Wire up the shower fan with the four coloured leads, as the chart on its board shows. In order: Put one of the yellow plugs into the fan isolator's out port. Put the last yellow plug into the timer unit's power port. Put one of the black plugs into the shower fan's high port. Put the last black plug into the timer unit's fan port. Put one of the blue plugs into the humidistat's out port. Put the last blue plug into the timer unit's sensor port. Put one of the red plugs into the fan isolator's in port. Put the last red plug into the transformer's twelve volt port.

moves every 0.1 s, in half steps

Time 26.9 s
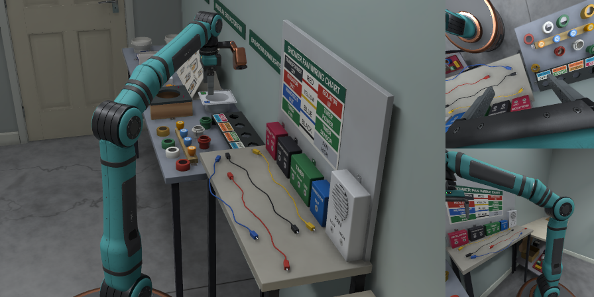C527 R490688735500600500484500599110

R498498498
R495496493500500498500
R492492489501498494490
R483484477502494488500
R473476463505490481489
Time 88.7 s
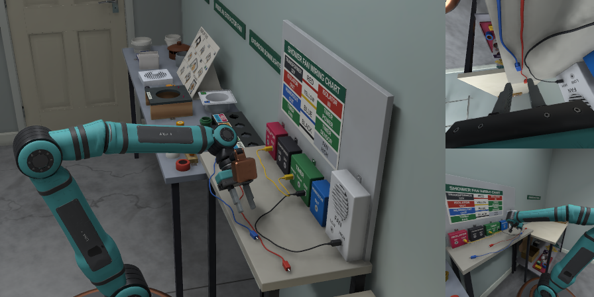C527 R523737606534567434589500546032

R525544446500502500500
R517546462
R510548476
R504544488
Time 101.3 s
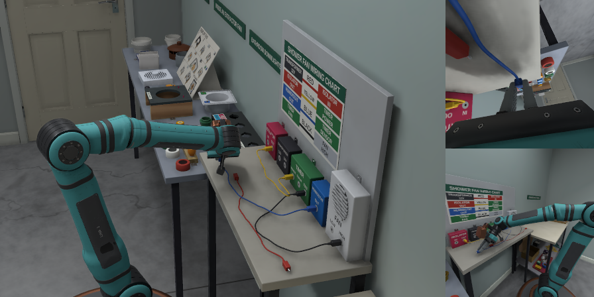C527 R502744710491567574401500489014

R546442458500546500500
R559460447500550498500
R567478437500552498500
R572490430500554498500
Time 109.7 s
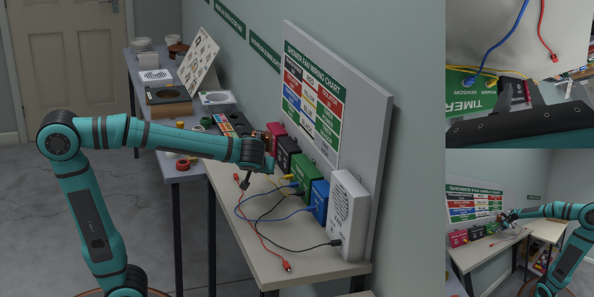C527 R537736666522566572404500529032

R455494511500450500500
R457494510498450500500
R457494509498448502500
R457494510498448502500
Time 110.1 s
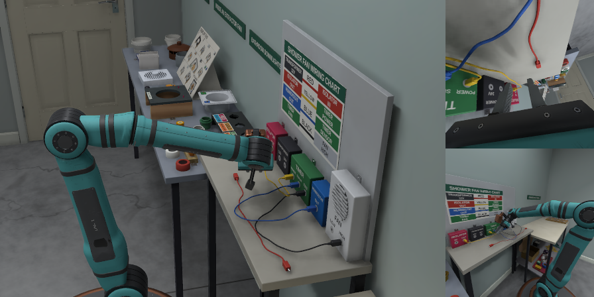C527 R530735668501566575400500501032

R456494509500448502500
R455494507500448500500
R457494506500448500500
R458492508500450500500
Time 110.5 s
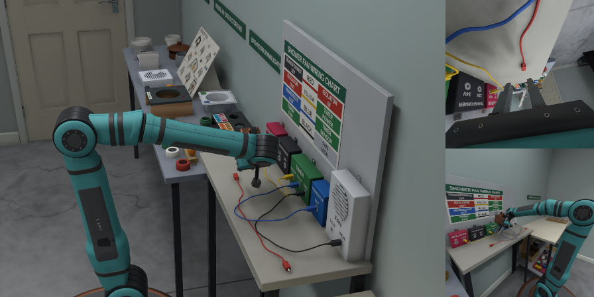C527 R523734670480567572404500473032

R461492506499456502500
R467494503499462502500
R475496502499472502500
R484496501500480500500
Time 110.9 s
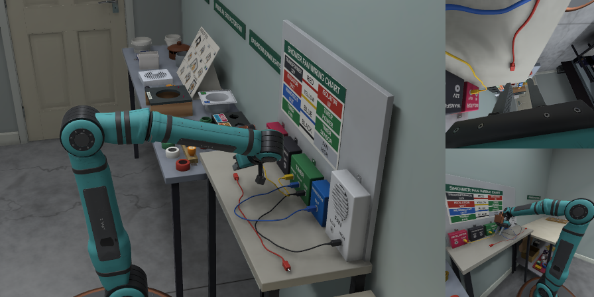C527 R518733671464567565412500452032

R490498501
hold
hold
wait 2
R499502506500504500500
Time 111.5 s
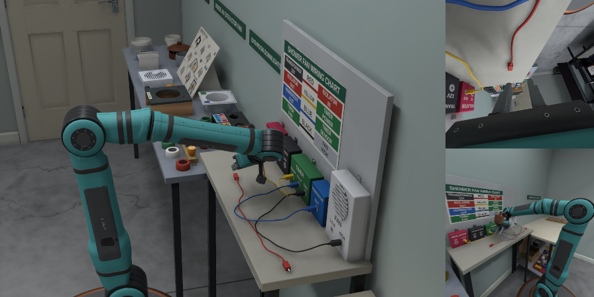C527 R517733671461567564415500448032

R496506514498510499500
R495514532498522499500
R493520544500534500500
R492528557500542500500
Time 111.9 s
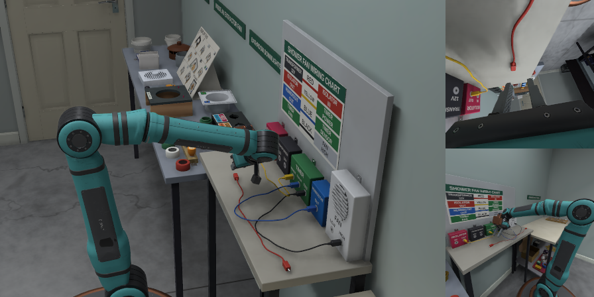C527 R516735675467567567410500456032

R492532558500544500500
R494542552500538500500
R495548539501528498500
R495554526
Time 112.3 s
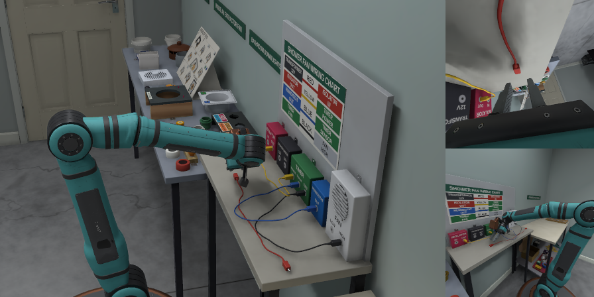C527 R515743684483567572403499478032

R497552514500508498500
R496544507
R497534503
R498520502
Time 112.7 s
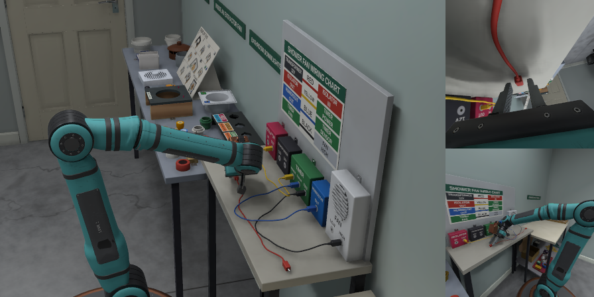C527 R515750685485567573402500480032

hold
hold
R498498500500500500468
hold
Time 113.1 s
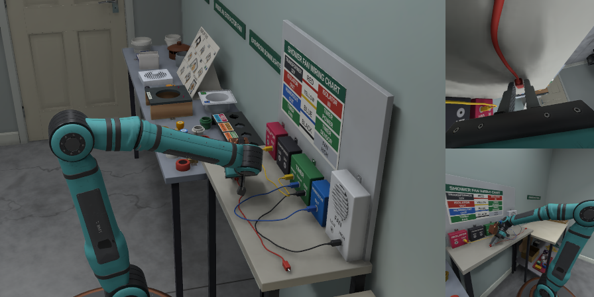C527 R515751686485567573402500480019

hold
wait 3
R500490502500504500500
R501478504500510500500
R506456511500520500500
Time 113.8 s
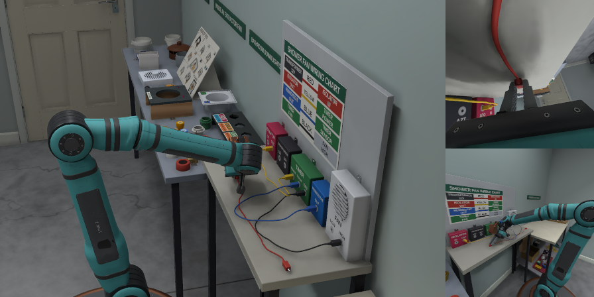C527 R515750686486567573402500481014

R508438520500530500500
R515432533500540498500
R517438544500546498500
R521460555502548498500
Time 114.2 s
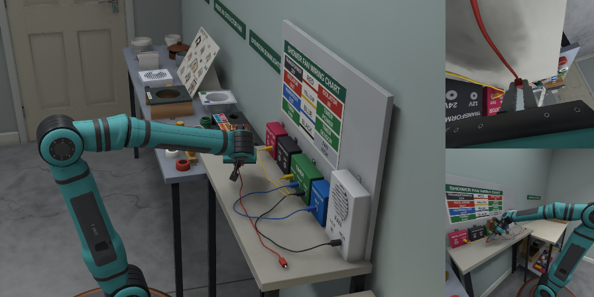C527 R518741690500568574400500500014

R522476562502550500500
R523490565502552500500
R524496567500552500500
R523498567500552498500
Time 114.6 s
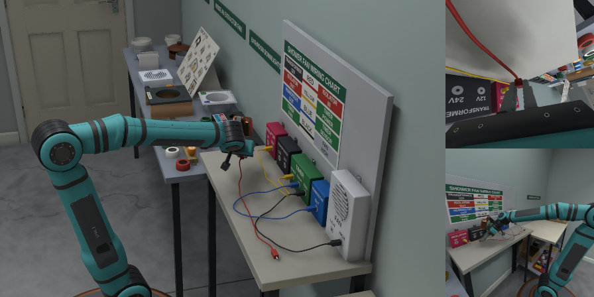C527 R522738701520568571404499528014

R522498567499552498500
R520498565501550497500
R520496563501550497500
R520496560502546499500
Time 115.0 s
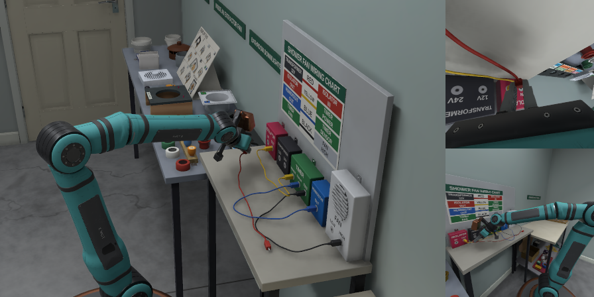C527 R526738712542568560418500557014

R516496558502546499500
R515496556502544499500
R515498555502544499500
R517496556501544499500
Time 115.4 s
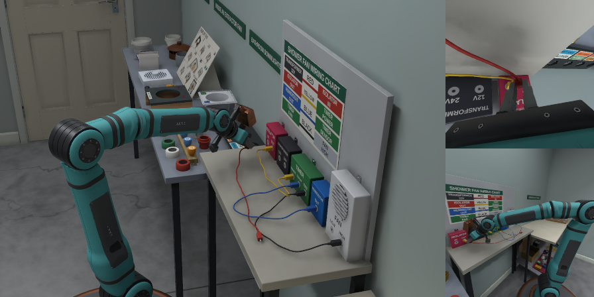C527 R528738720554568550432500573014

R519498556501546499500
R520500558501550498500
R523506554501550498500
R526514549501548498500
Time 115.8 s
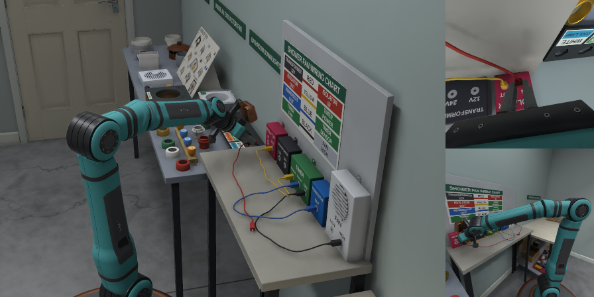C527 R532739731566568532456500590014

R528520537501542498500
R527520527501534498500
R524516515501522498500
R520508509500512500500
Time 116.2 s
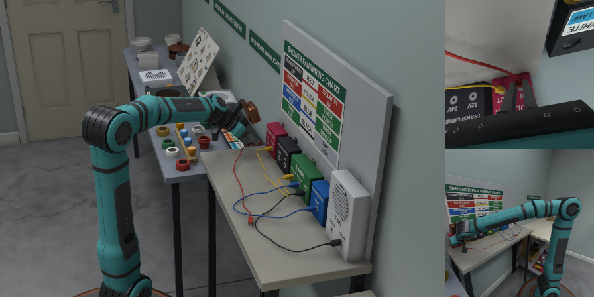C527 R537743736572567520473500596014

hold
R506498500
hold
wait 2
R505498497501500498500
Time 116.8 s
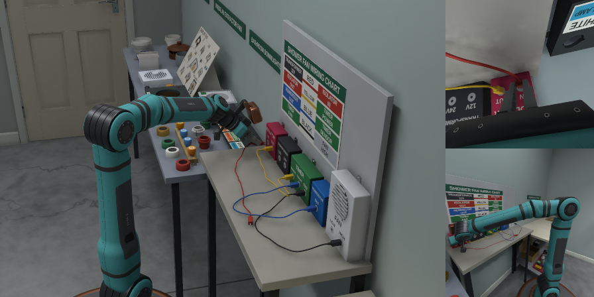C527 R538743736572567519474500597014

R509498496501500496500
R517498498
R520498501
R522498504
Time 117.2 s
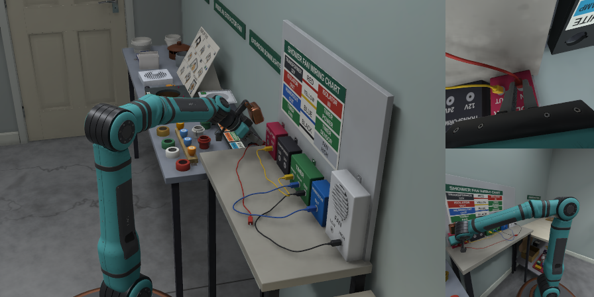C527 R540743736573566519474500597014

R522498504
R524498504
R528500505
R530502506
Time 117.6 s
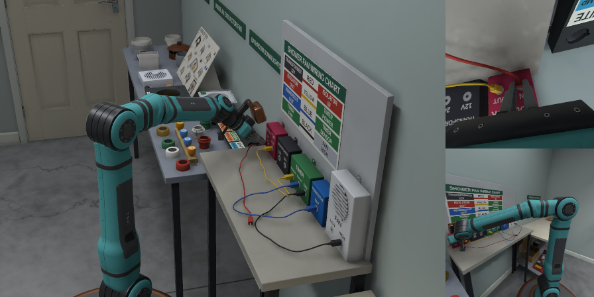C527 R542743737572567519474500597014

R530502506
R531502506
R530504506
R528504505
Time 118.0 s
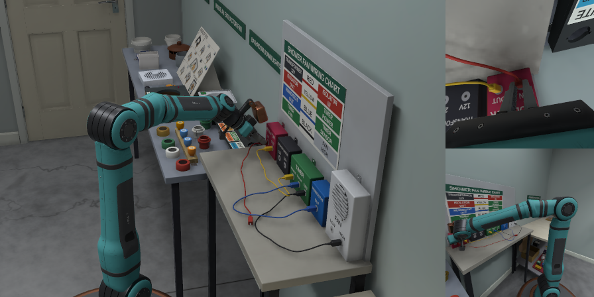C527 R543743737571568519475500597014

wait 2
R512502501
R501500498
R497498497
R495498495
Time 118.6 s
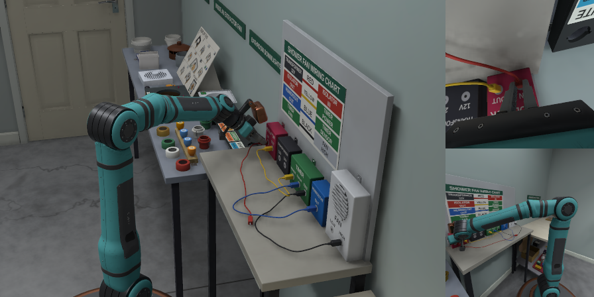C527 R543743737572567519474500597014

R497498495
hold
hold
R497496497500500500500 B500500500
